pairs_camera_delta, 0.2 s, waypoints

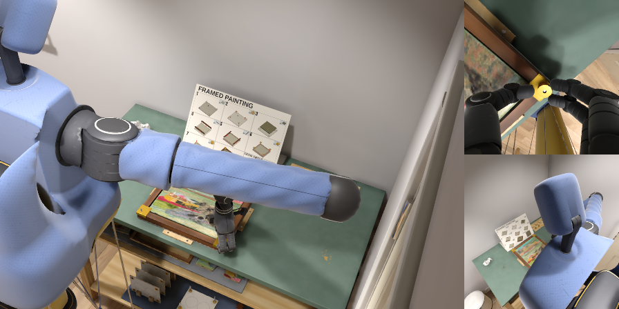R -36 310 1865, -5 72 69, 26 68 -69, 24, tips 0 -24 159, 15 23 160, -15 23 160. Base. Camera 1571, 5 -72 -70

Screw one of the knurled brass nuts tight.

position x=-1 y=+1 z=+0 rotation rx=+1.2 ry=-17.9 rz=-17.4 grip=-1 thumb thumb_x=+0 thumb_y=+0 thumb_z=+0 index index_x=+0 index_y=-1 index_z=+0 middle middle_x=+0 middle_y=+0 middle_z=+0 | base forward=+0 left=+0 turn_left=+0.0
